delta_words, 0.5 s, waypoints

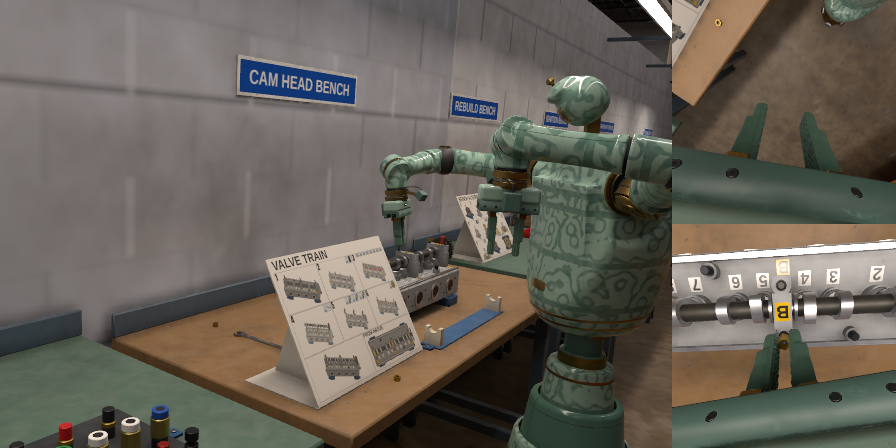R 207 326 1746, 13 99 -6, -43 0 -90, 12. L 337 218 1149, 0 100 0, 99 0 -11, 36. Base. Camera 534, 1 16 99, 100 -6 0

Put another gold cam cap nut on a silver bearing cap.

R left 1 down 11 close 12 L right 0 tipaway 0 B500500500
